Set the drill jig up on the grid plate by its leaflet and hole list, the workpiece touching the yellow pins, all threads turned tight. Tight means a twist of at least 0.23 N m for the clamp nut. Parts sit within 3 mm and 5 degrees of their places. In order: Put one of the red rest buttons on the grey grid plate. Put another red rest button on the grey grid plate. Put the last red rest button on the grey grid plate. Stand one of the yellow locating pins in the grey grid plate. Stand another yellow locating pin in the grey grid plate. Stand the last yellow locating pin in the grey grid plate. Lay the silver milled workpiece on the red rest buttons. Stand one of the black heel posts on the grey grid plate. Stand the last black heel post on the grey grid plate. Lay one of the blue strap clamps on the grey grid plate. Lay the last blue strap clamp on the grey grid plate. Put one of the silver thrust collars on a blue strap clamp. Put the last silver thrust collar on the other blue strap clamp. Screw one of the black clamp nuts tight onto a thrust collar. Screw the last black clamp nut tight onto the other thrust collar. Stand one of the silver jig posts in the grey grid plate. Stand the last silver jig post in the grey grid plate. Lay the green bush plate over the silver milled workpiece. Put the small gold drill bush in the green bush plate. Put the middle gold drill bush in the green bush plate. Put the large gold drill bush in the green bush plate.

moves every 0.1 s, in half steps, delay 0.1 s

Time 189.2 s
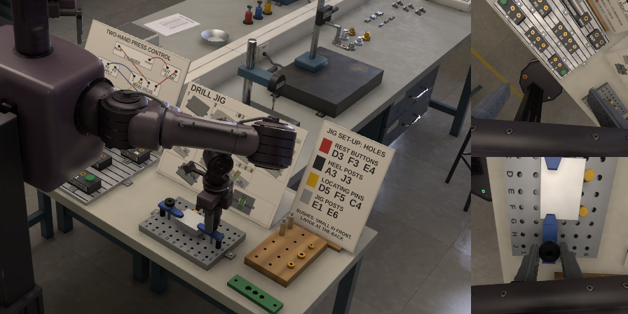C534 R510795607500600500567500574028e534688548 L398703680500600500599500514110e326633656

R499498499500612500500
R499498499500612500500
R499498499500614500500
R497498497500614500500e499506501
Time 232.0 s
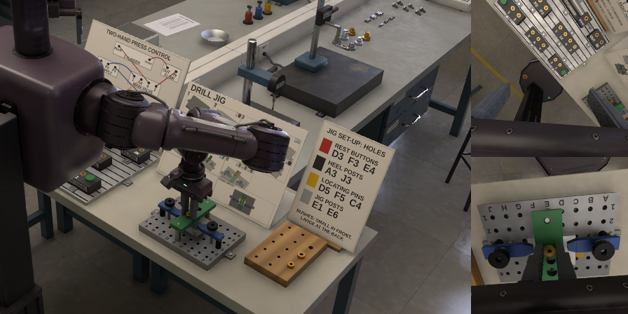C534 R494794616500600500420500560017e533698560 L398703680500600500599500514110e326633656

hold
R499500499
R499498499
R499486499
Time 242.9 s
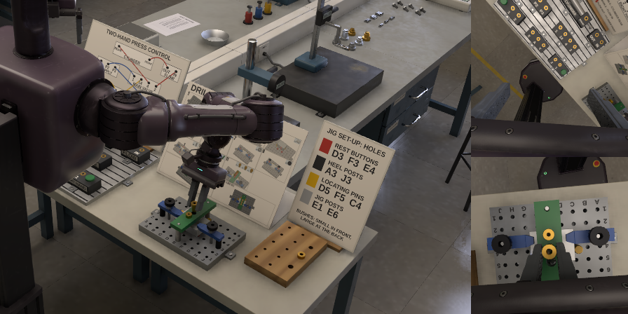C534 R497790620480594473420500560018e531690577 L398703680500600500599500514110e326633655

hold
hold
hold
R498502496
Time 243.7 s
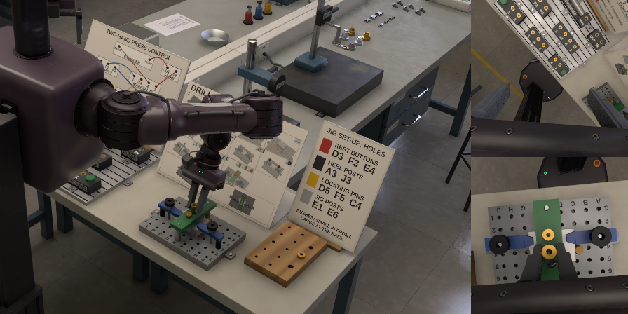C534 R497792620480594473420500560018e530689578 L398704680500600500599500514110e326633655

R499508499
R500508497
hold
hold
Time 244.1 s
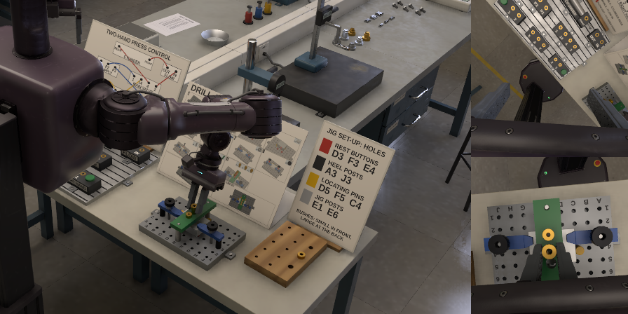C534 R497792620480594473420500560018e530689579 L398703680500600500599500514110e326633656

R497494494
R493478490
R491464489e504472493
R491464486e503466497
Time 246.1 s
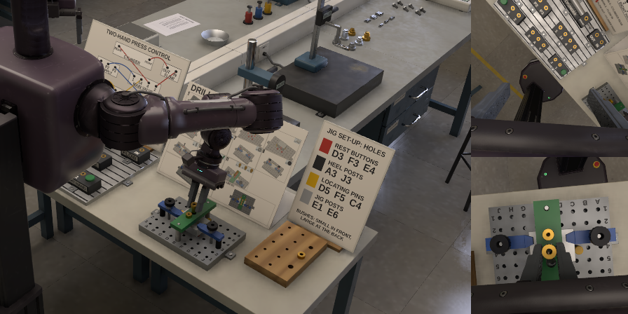C534 R497792621479594472420500560018e530687580 L398703680500600500599500514110e326633655

R500508497
R500508497
R500508497
hold
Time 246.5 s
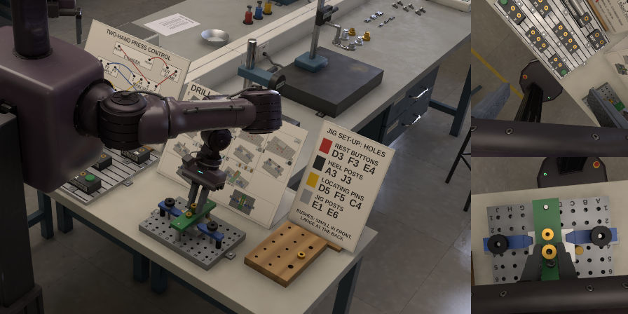C534 R497792621479594472420500560018e530687580 L398703680500600500599500514110e326633655

hold
R497492492
R494474489
R491462489
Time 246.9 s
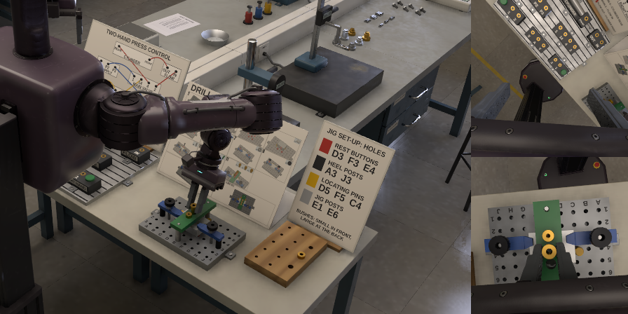C534 R497791620479594472420500560018e530687580 L398704680500600500599500514110e327633656

R491460486
R493474490
hold
hold
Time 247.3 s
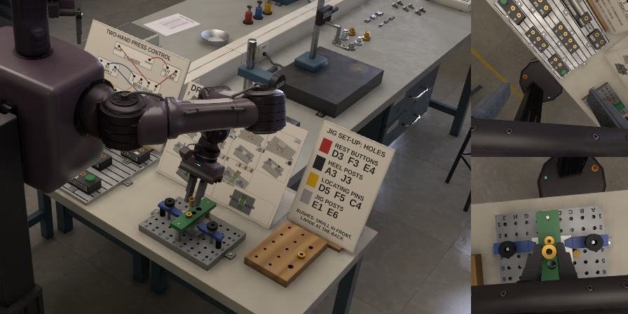C534 R495785618479594472420500560018e531684576 L398703680500600500599500514110e326633655

hold
R506520505494500503500
R510536512490500507500e483518544
R506526508e488510536
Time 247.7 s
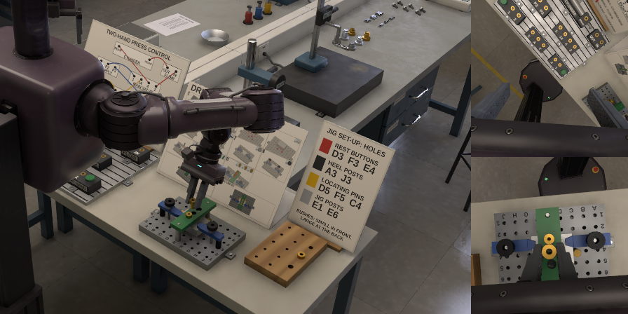C534 R496788620477592469420500560018e531685579 L398703680500600500599500514110e327633655

R500506503499500501500
hold
hold
hold
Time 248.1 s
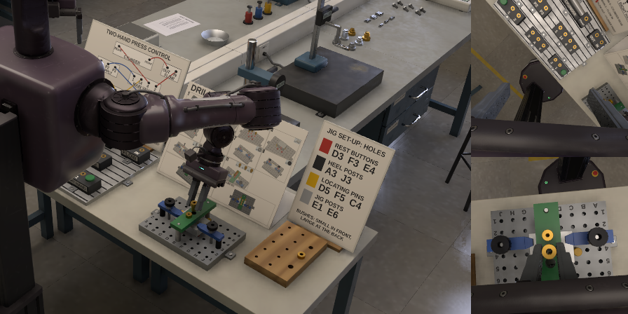C534 R497790621476591468420500560018e529686582 L398703680500600500599500514110e326633655

hold
R500500497493500504500
R498498496489500509500e488500530
R498498496492500506500
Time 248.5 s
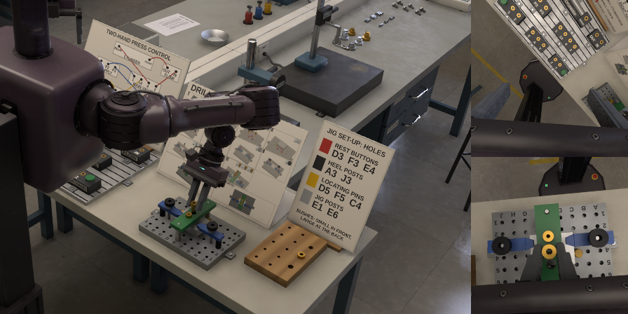C534 R497790620474590465420500560018e529686584 L398703680500600500599500514110e326633656

hold
hold
hold
hold
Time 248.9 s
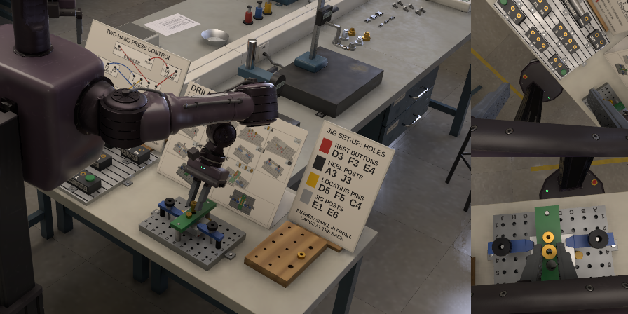C534 R496790620472588462420500560018e528686586 L398704680500600500599500514110e326632656

hold
R500504500506500497500
R500508500510500493500
R501508499508500494500
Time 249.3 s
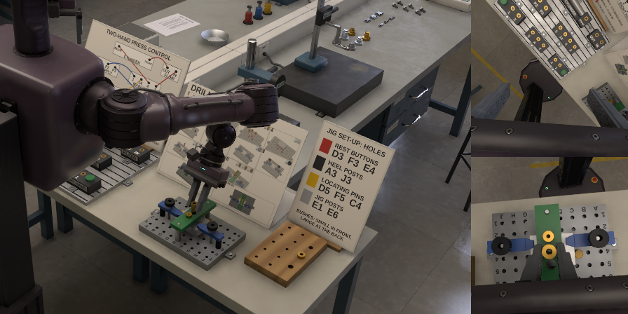C534 R497791620475590466420500560018e528686584 L398704680500600500599500514110e326632656

R500508497
R498510496
R499510499
hold
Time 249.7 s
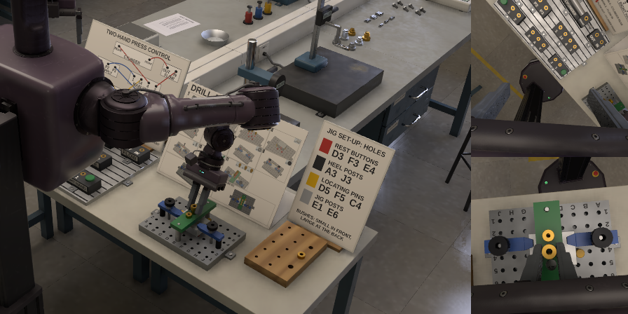C534 R497793620475591467420500560018e528687584 L398703680500600500599500514110e326632656

hold
hold
hold
R500500497500500500510
R500500497500500500508
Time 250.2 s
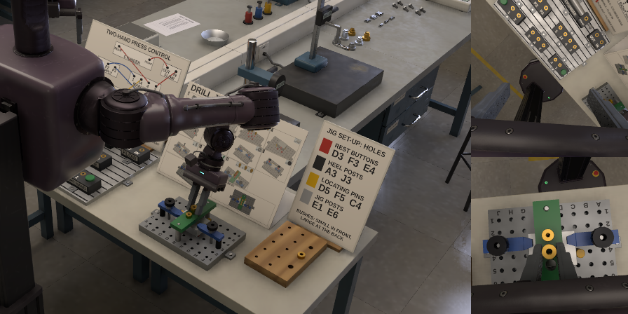C534 R497793620475591467420500560018e528687584 L398703680500600500599500514110e326632656

R499498499
hold
hold
hold
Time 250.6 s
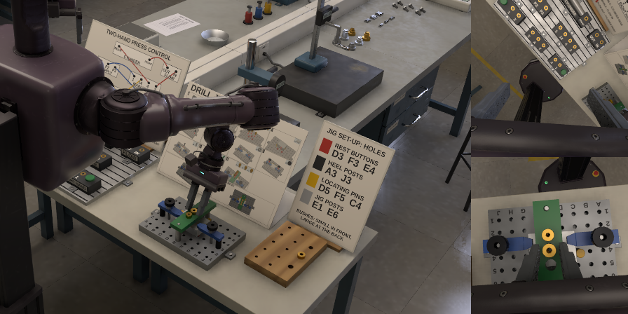C534 R497793620475591467420500560026e528687584 L398703680500600500599500514110e326632656

R500486497
R500462497
R499458499
R498478496
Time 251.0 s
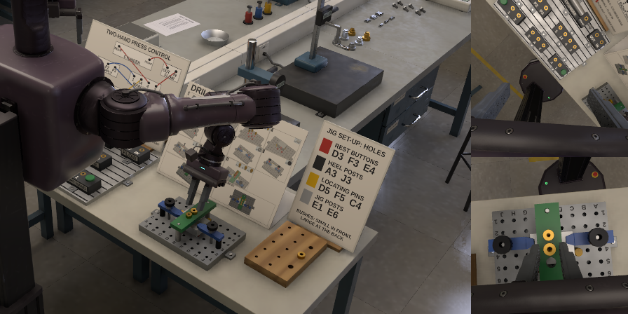C534 R497788620476591467420500560026e529685583 L398703680500600500599500514110e326632656

hold
hold
hold
R521490492501500499500
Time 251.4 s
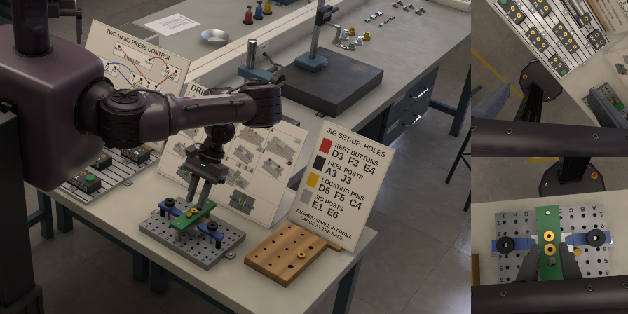C534 R497787620475591467420500560026e529684582 L398703680500600500599500514110e326632656

R546482483503500497507
R573494475507500496500e516480463
R591512470513500493500
R598518466515500490500
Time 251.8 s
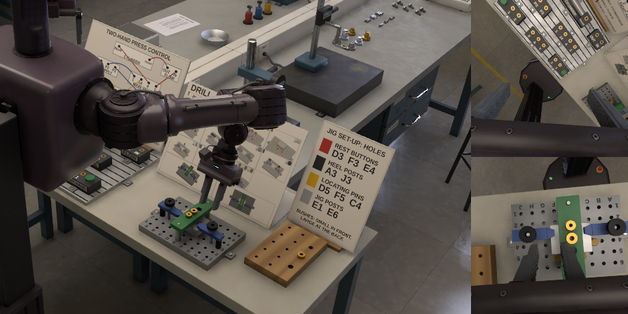C534 R512786616479594472420500560033e532681573 L398704680500600500599500514110e326633656

R598518469515500487500
R597518470515500487500
R597518470515500487500e507496452
R597518470515500487500e503506453
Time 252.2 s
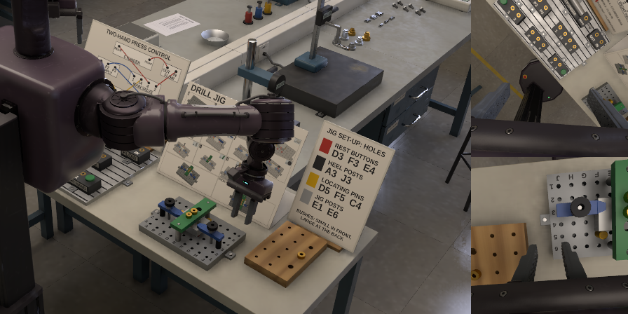C534 R531790610486597482420500560033e534681562 L398703680500600500599500514110e326633656

R598518472517500488500e503518450
R597520470515500490500
R597518470514500488500
R594516470512500490500
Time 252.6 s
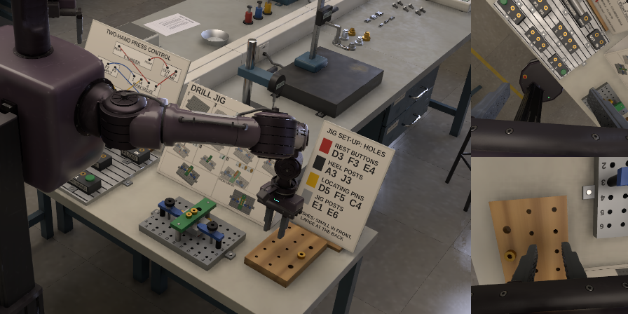C534 R554795603494600493420500560033e535683551 L398703680500600500599500514110e326633656

R587516472511500491500
R560520480507500493500
R531524488
R510514495
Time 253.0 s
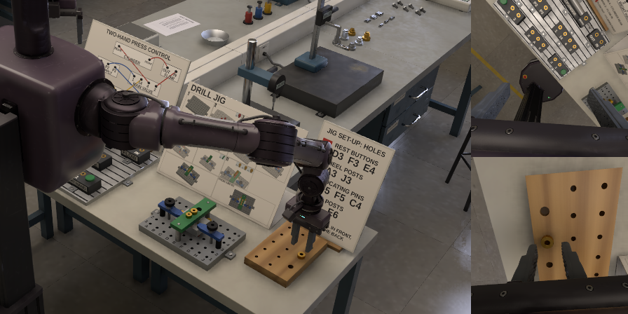C534 R570800598500600500420500560033e534686548 L398703680500600500599500514110e326633656

hold
R497498500
R497498500
R497500500
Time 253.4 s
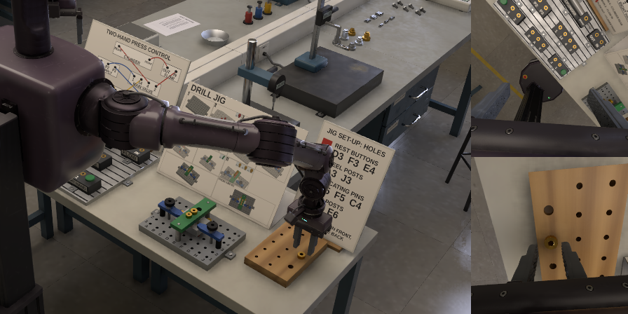C534 R571801598500600500420500560033e534687549 L398703680500600500599500514110e326633656

R496516502
R493532502
R494526500
R497512500
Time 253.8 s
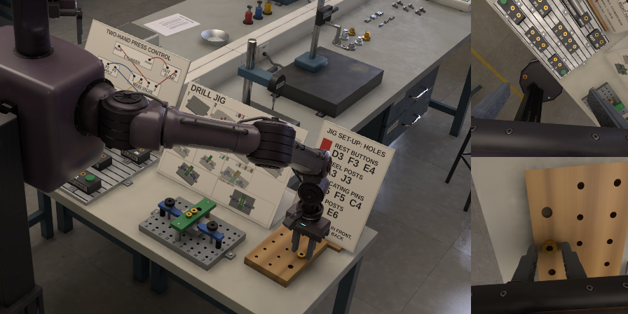C534 R571806598500600500420500560033e534689551 L398703680500600500599500514110e326633656

hold
hold
R496498499500500500477
hold
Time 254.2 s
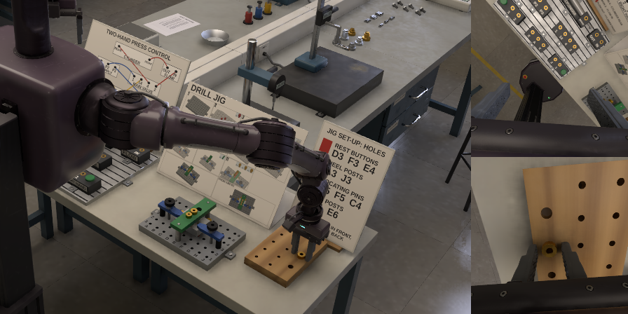C534 R571807598500600500420500560033e534690552 L398703680500600500599500514110e326633656

hold
hold
hold
hold
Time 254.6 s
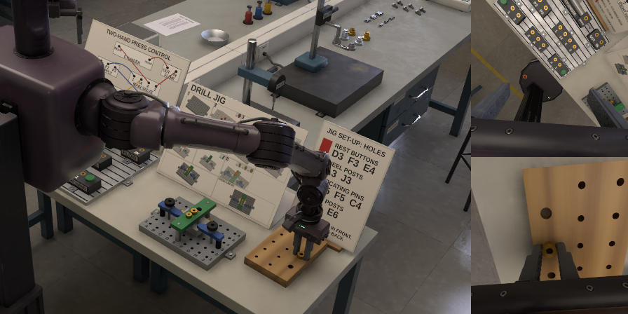C534 R571807598500600500420500560021e534690552 L398703680500600500599500514110e326633656

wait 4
R496496499
hold
hold
R497472500
R493450502
R476442508
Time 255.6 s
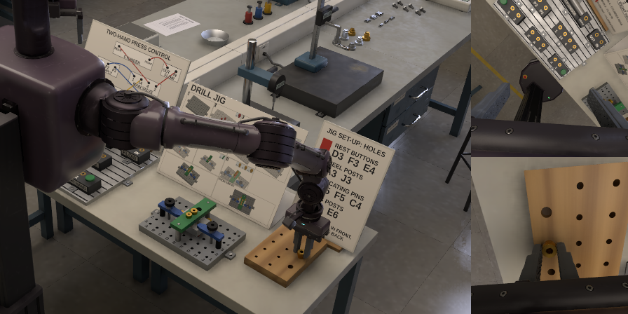C534 R571803598500600500420500560021e534689551 L398703680500600500599500514110e326633656

R454448514
R430462525
R412476532
R405482534
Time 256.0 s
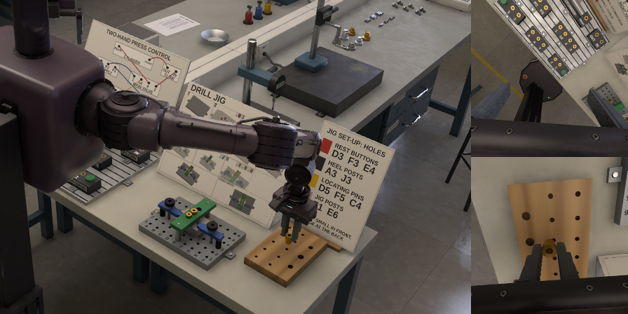C534 R559794603500600500420500560021e534685545 L398703680500600500599500514110e326633656

R405484534
R405484534e503494520
R405484534e502494527
R405482534e504496537
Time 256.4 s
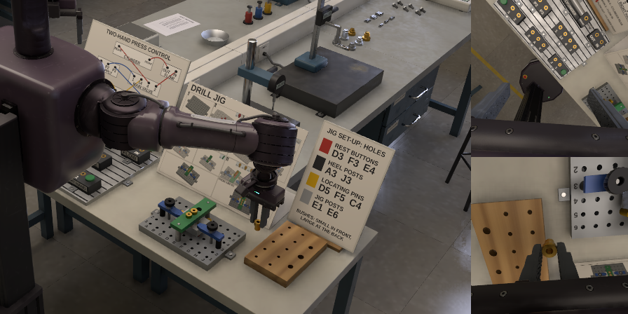C534 R535790612501600500420500560021e534684547 L398703680500600500599500514110e327633656

R403484533
R405484534
R406484535
R409484533
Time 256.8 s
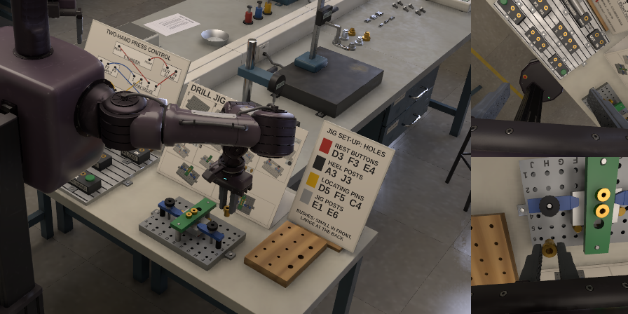C534 R517787619501600500420501560021e535684554 L398703680500600500599500514110e327633655

R415486530e495500561
R437500520e494502550
R464514512e495506534
R483512503
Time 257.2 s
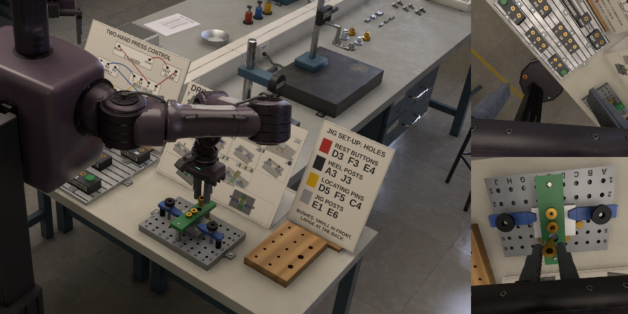C534 R500787625500600499420501560021e533685568 L398703680500600500599500514110e326633656

hold
hold
hold
hold
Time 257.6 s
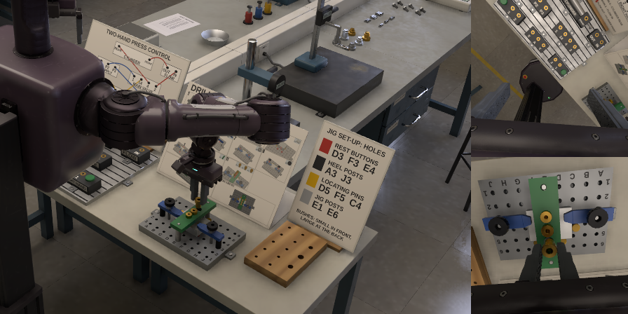C534 R500787625500600500420500560021e533685568 L398703680500600500599500514110e326633656

hold
R501498499
hold
R501500499
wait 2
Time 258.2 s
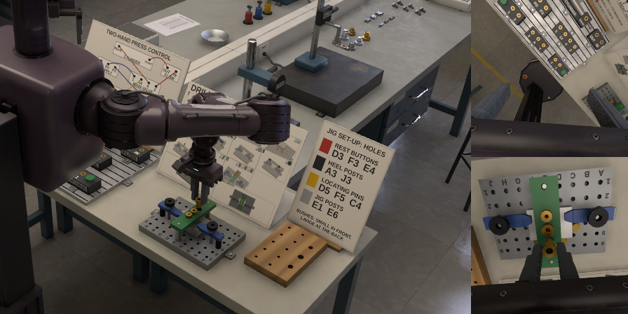C534 R500787625500600500420500560021e533685568 L398703680500600500599500514110e326633656

hold
R499502499
R500508500
R500508500
R499506499
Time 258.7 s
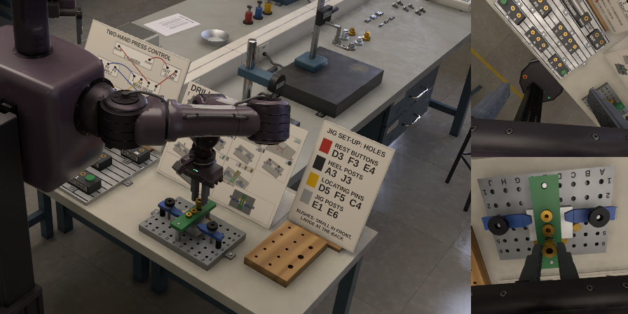C534 R501788625500600499420501560021e533686568 L398703680500600500599500514110e326633656

hold
hold
hold
R498500496
R498504496
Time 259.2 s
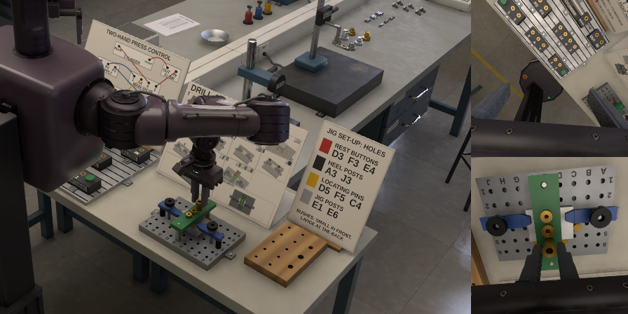C534 R501789625500600500420500560021e533686569 L398703680500600500599500514110e326633656

R497506497
R499508499
R500510497
R500512497
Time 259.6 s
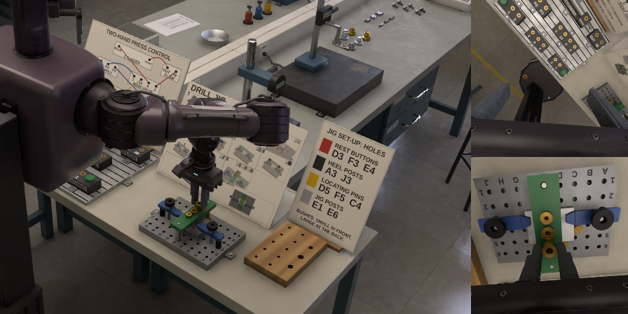C534 R500791625500600500420500560021e533687569 L398703680500600500599500514110e326633656

R499514499
R499512499
R499506499
hold
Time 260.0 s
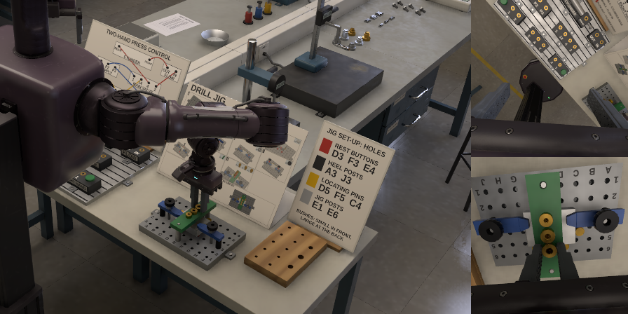C534 R500794625500600500420500560021e533688570 L398703680500600500599500514110e326633656

hold
hold
R500502497500500500510
hold
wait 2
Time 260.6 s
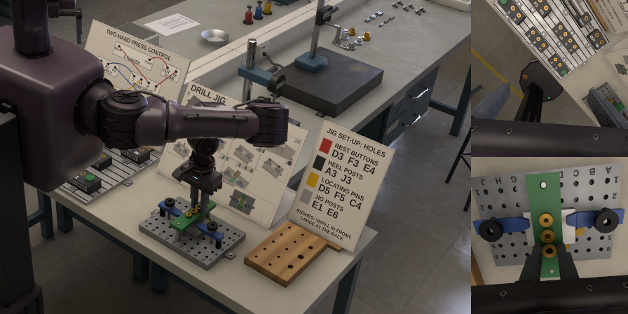C534 R500794625500600499420501560021e533688570 L398703680500600500599500514110e326633656

R500502497
hold
R499490499
R499478499
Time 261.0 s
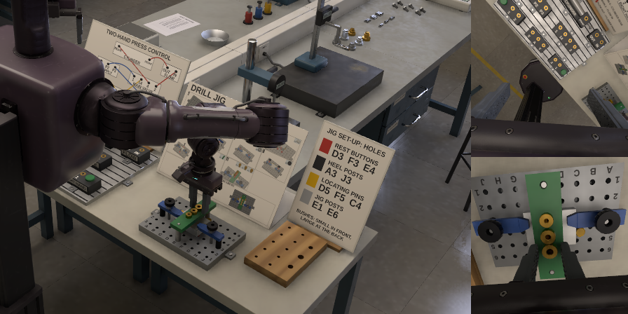C534 R500794625500600499420501560031e533689570 L398703680500600500599500514110e326633656

R500462497
R501444496
R511432486500500500540e508468471
R526428469500500500540e507464446
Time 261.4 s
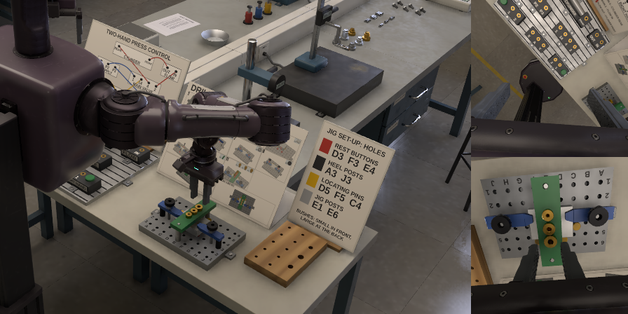C534 R502782624500600500420500560031e534683565 L398704680500600500599500514110e326633656

R542436452500500500540e506470426
R557456436500500500540
R563472430500500500540
R563478430499500501540
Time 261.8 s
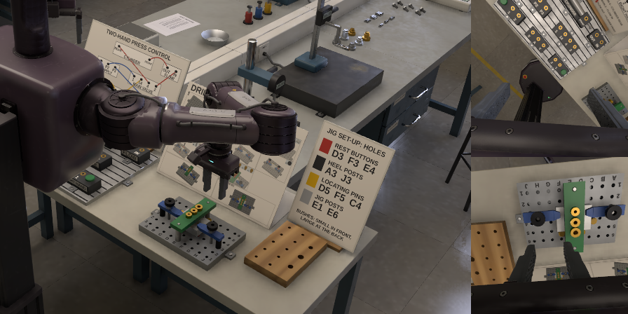C534 R512772613500600500420500560046e534679550 L398703680500600500599500514110e326633656

R555480442500500500527
R541486456
R522492474499500499500
R508496488
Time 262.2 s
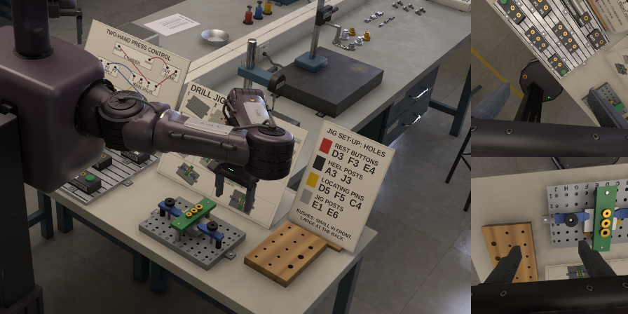C534 R523769601500600500420500560080e531681531 L398703680500600500599500514110e327633656

hold
hold
hold
hold
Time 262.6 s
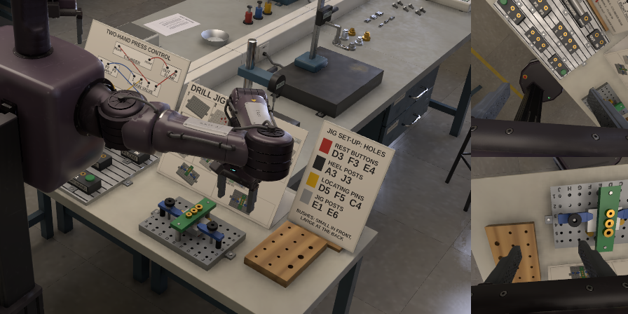C534 R523769601500600500420500560080e531681531 L398704680500600500599500514110e327633656

hold
R496498499
hold
hold
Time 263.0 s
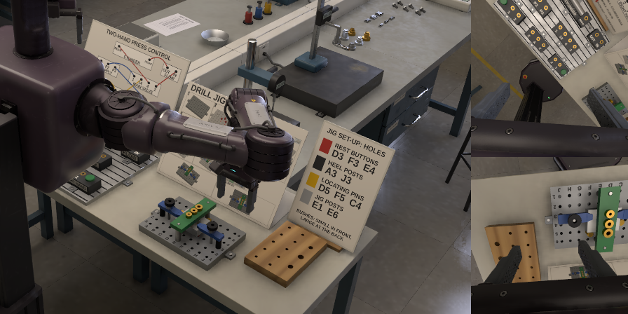C534 R523768601500600500420500560080e531681531 L398703680500600500599500514110e327633656

R499500499
hold
hold
hold
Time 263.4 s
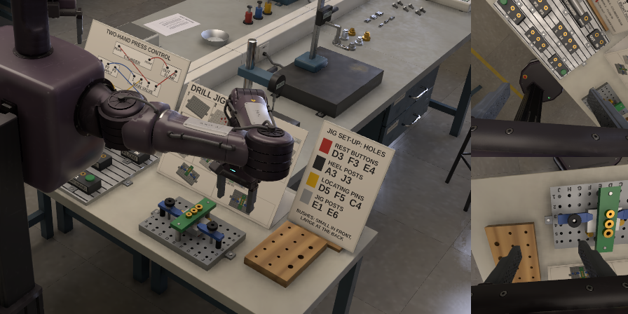C534 R523769601500600500420500560080e531681531 L398703680500600500599500514110e327633656

hold
hold
hold
hold
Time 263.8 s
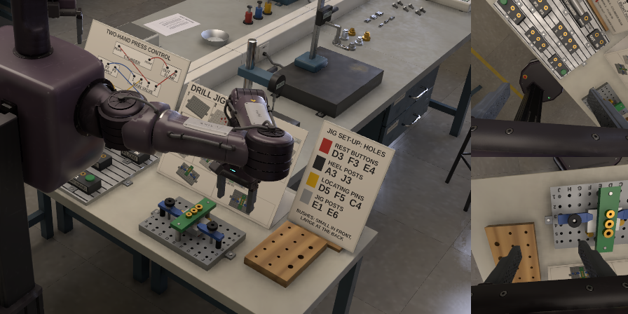C534 R523769601500600500420500560080e531681531 L398703680500600500599500514110e327633656

done
